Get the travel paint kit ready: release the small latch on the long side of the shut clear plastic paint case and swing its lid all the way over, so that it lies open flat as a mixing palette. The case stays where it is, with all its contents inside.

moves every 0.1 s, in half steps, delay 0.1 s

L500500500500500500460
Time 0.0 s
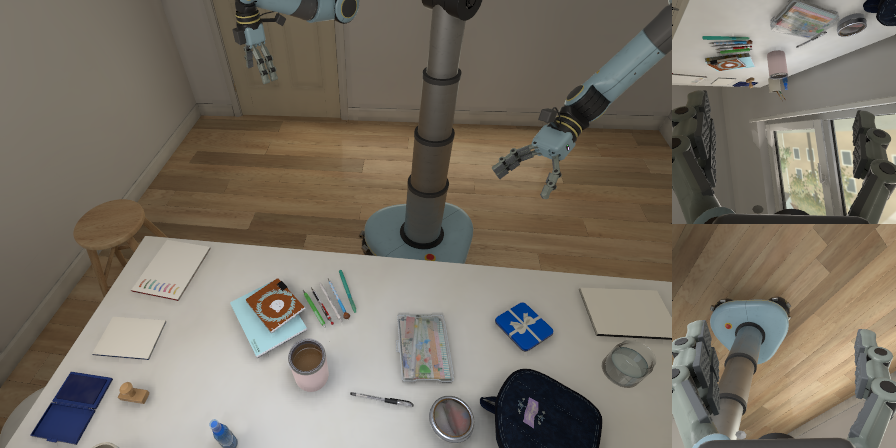C545 R431631535500600499442500582104e492600579 L588652423434557451550484415104e670556465

L492492494501494506460
L480480485503482514460
L462466472506468523460
L447452460506458532460
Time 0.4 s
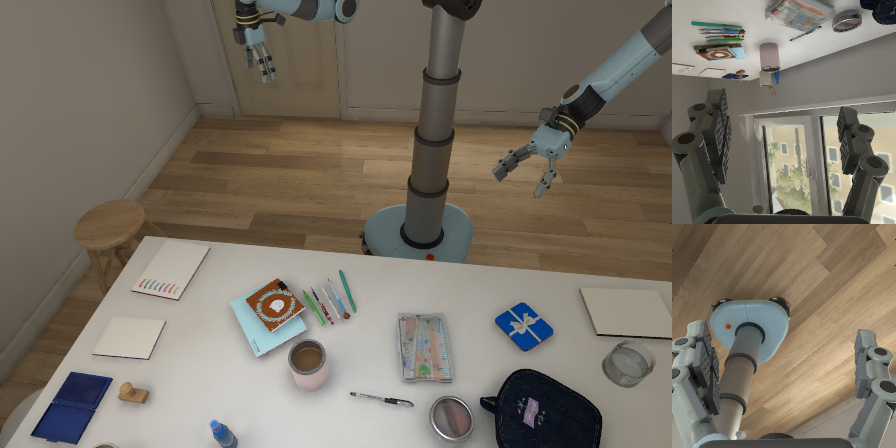C545 R431631535500600499442500582104e492600579 L583648419436552443562491422072e670559466

L439446454507452537460
L439444454508448539473
L439444454508448539500
L439444454507448537500
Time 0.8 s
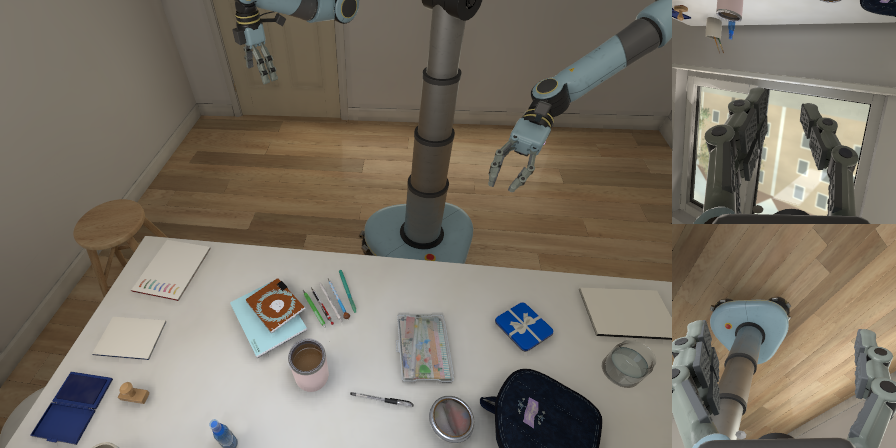C545 R431631535500600499442500582104e492600579 L570637409449539424586516451030e665576474

L439444454508448539500
L441444453508448539500
L441444453508448539500
L441446455508448539500
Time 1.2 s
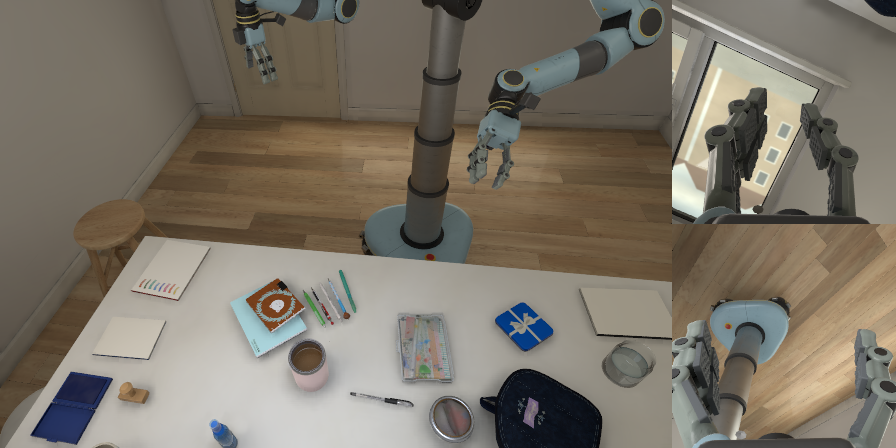C545 R431631535500600499442500582104e492600579 L559627399468533411590541483030e652593480

L441446455508448539500
L441446455505448538500
L440446457505448538500
L440446457508448539500
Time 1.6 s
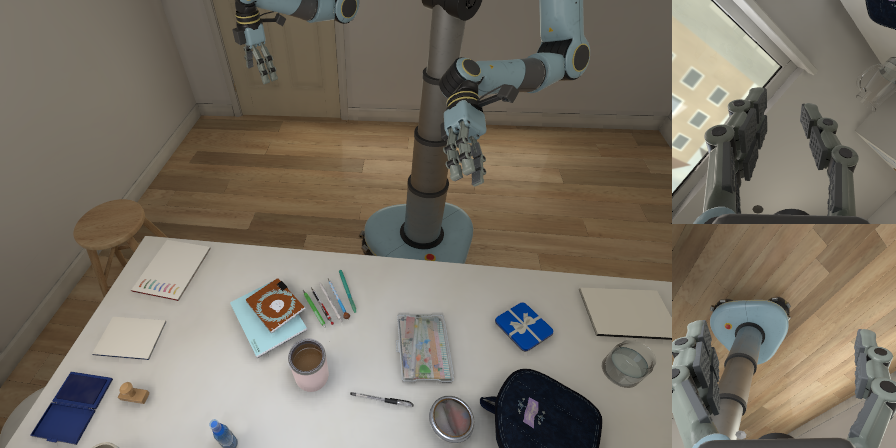C545 R431631535500600499442500582104e492600579 L544614388499533406570567523030e612610481

L442446457508448539500
L442448457508448539500
L442448459508448539500
L440448459507448537500
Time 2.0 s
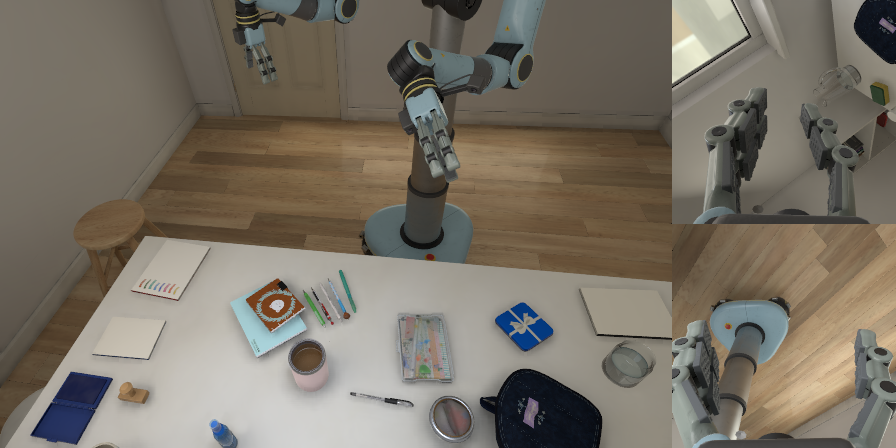C545 R430631535500600499442500582104e492600579 L531603379523543413534581548030e579604472

L440448459507448537500
L440448459508450539500
L443450461508452539500
L446452464507454535500
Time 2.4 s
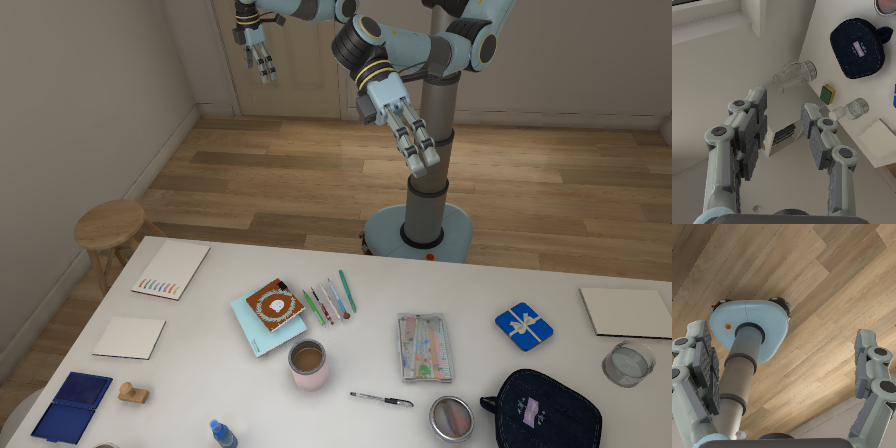C545 R430631535500600499442500582104e492600579 L519594370539555426495582557030e559588462

L450456467508458531500
L460464473507466527500
L473476482503478520500
L490488492501490510500
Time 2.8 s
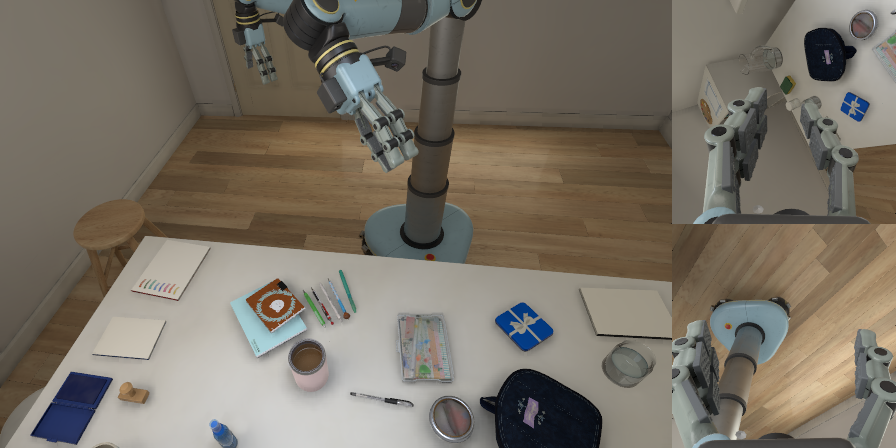C545 R430631535500600499442500582104e492600579 L509585364546567441461575554030e542557451

L500498498501498504500
hold
hold
hold
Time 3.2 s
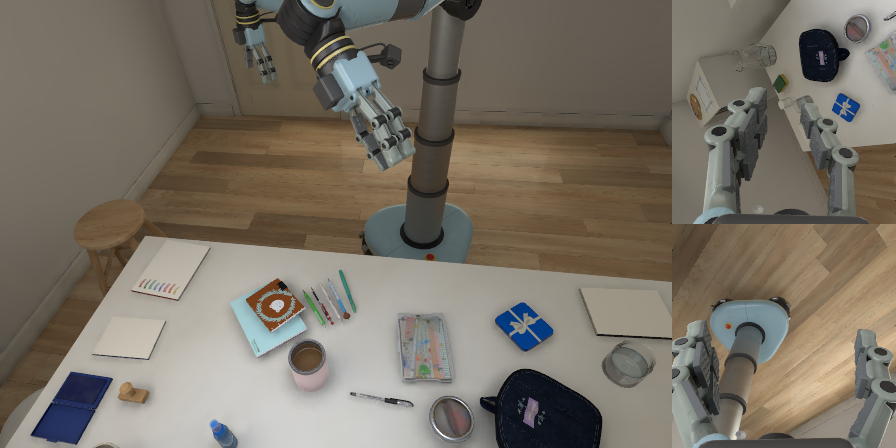C545 R431631535500600499442500582104e492600579 L508585363546568443458573554030e540549450

R500504502 L500504500
R500510502e500512500 L500510500e500512500
R502518501e500522500 L500516500e500524500
R502522500e500526500 L502524500e500530500
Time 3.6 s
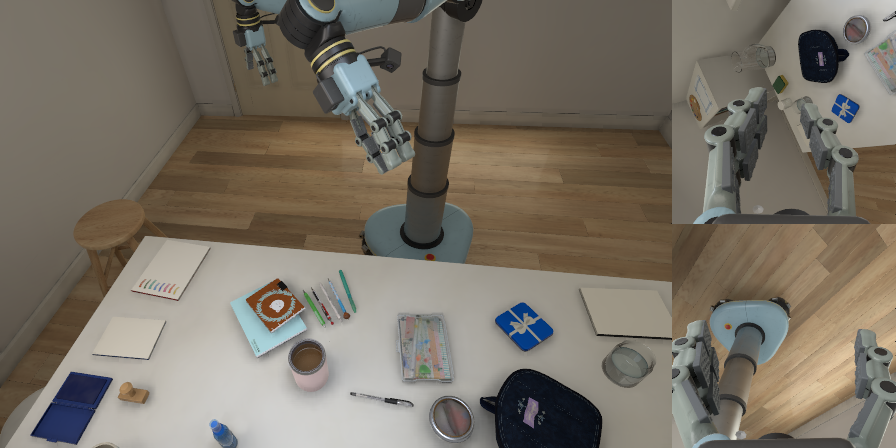C545 R431633535500600499442500582104e492601579 L508587363545568443458573554030e540549450

R500528500e500530500 L502528500e500532500
R500536500e500536500 L502536501e500538500
R500542502e500540500 L500542502e500542500
R500546500e502542501 L500546500e500544500
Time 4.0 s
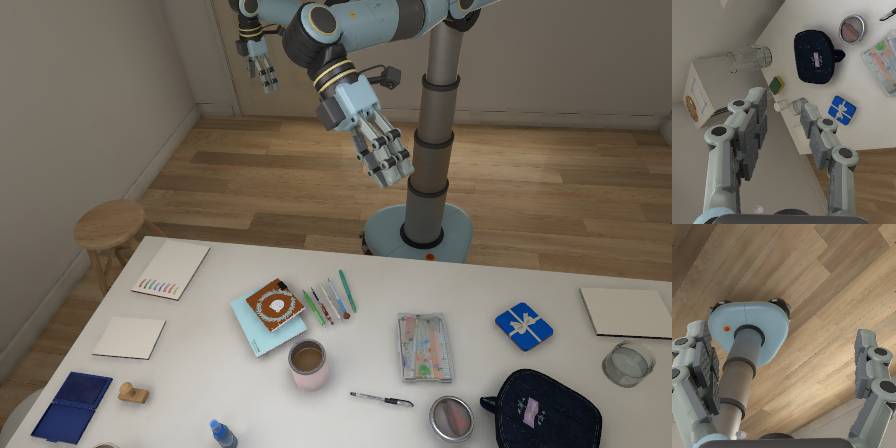C545 R430640535500600499442500582104e492608579 L508594363546568443458573554030e540557450

R500552500e502544501 L500552500e500544500
R502548500e502544501 L500548500e500544500
R502542501e502544501 L500542502e500546500
R500538502e500542500 L500538502e500546500
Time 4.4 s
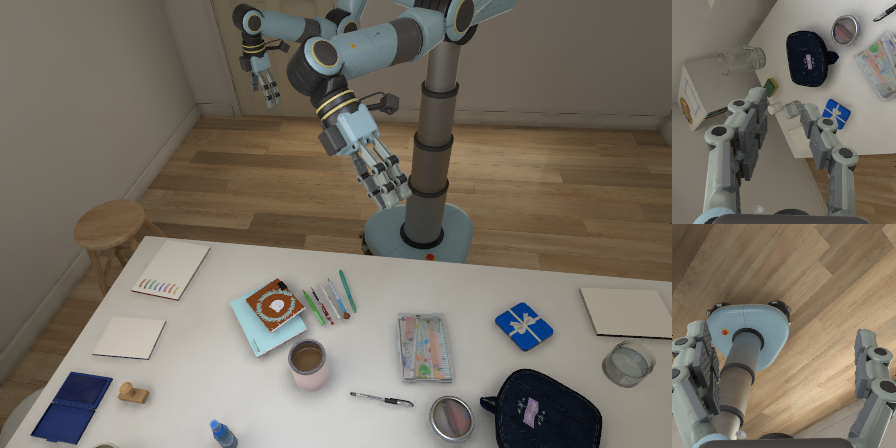C545 R430651535500600499442501582104e492617579 L508605363546568443458573554030e540566450

R500540502e500542500 L500540502e500544500
R500540500e500542500 L500540500e500544500
R500540500e500542500 L502540500e500546500
R502542500e500542500 L502542500e500546500
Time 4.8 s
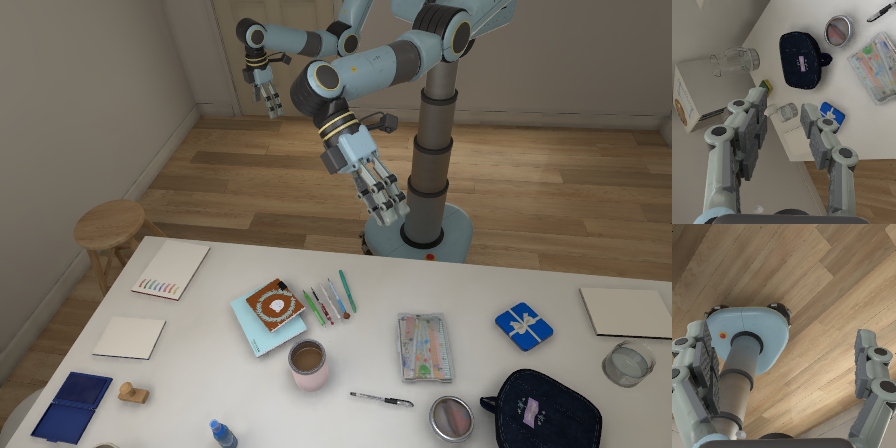C545 R430660535500600499442500582104e492626579 L508614363545568443458573554030e540576450

R502540501e500542500 L502540500e500544500
R500542502e500542500 L500540502e500546500
R500540500e500542500 L500540502e500546500
R500538500e500542498 L500540502e500546500
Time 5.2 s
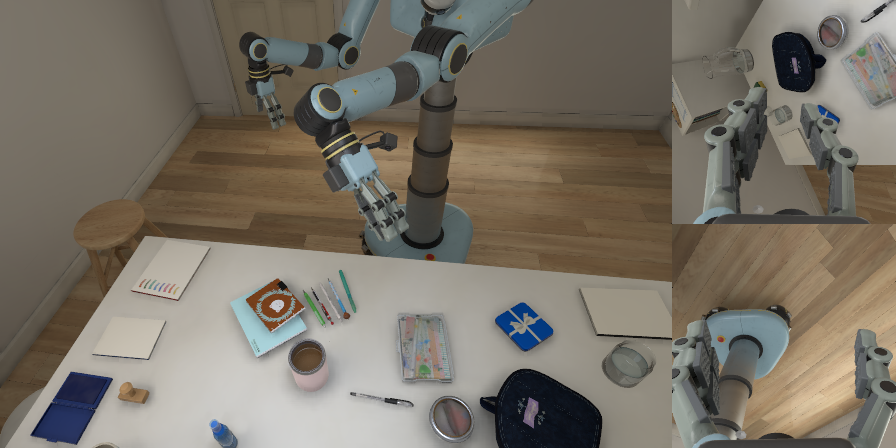C545 R431669535500600499442500582104e492636579 L508623363545568443458573554030e540586450

R500540500e500542500 L500540500e500546500
R500542502e500542500 L502540500e500546500
R502540501e500542500 L502540500e500546500
R502538500e500542500 L500538500e500546500
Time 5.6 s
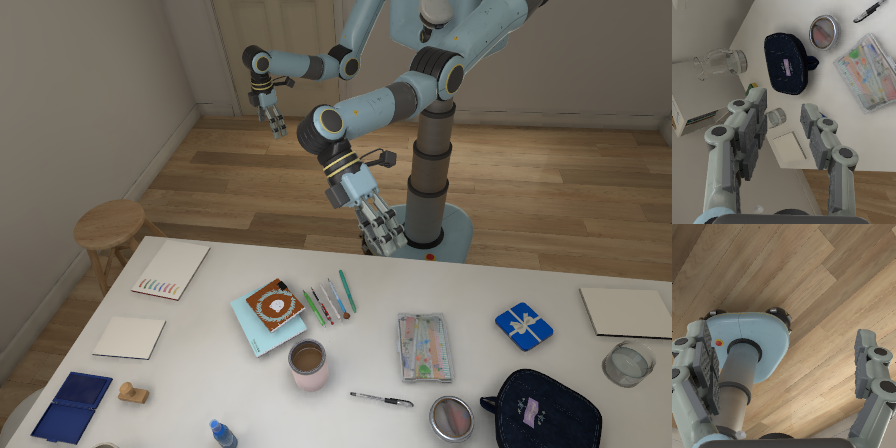C545 R430678535500600499442500582104e492645579 L508632363546568443458573554030e540596450

R500540500e500542498 L500538502e500548500
R500540500e498542500 L500538502e500548500
R500542500e500542500 L500542500e500546498
R500542500e500542500 L500542500e500546498
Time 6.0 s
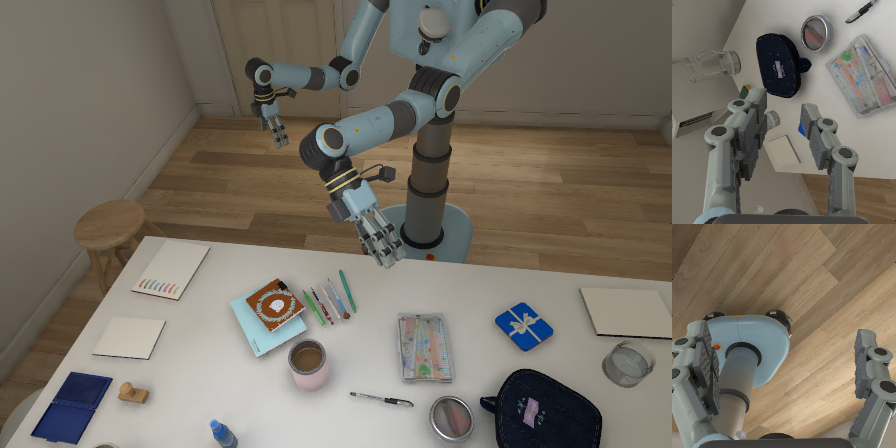C545 R430687535500600499442501582104e492654579 L508641363545568443458573554030e540607450

R500542502e500542500 L502538500e500548498
R502542501e500542500 L502536501e500548498
R502544501501500498500e500542500 L500538502e500546498
R502548501e500542500 L500542500e500548498
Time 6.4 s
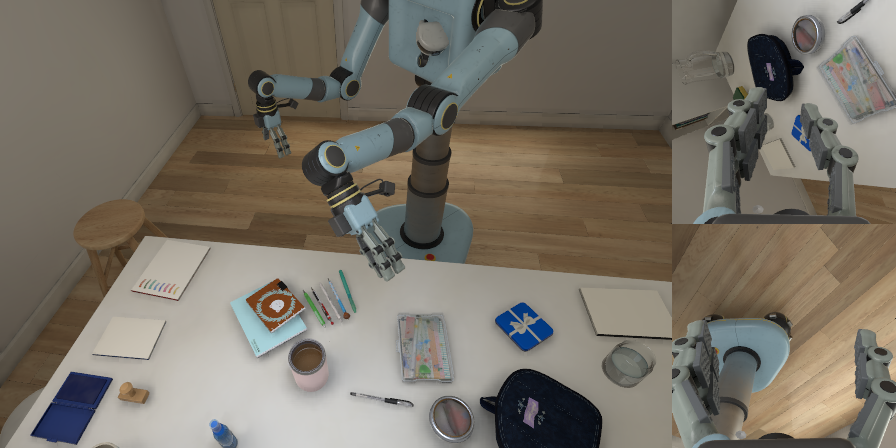C545 R431697535500600499442501582104e492664579 L508650363546568443458573554030e540617449

R502548501e500544500 L500540500e500548498
R503548503e502544501 L500538502e500550498
R503544503501500498500e500542500 L500536502e500548498
R503546503e500542498 L500538500e500548498
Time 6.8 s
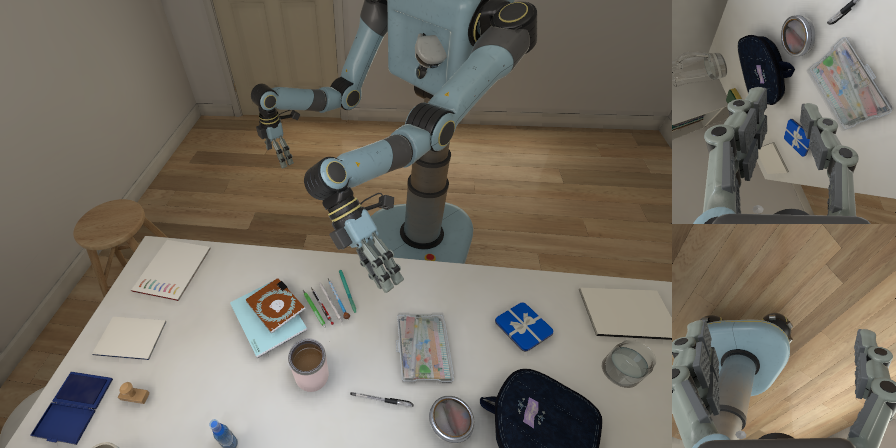C545 R431708535501600500442501582104e492673579 L508659363545568443458573554030e540628449

R504552501501500498500e502544500 L502542500e500550498
R504552501e502544500 L502540500e500550498
R503546503501500498500e500544500 L500536502e500548498
R503546503e500544500 L500536502e498548499
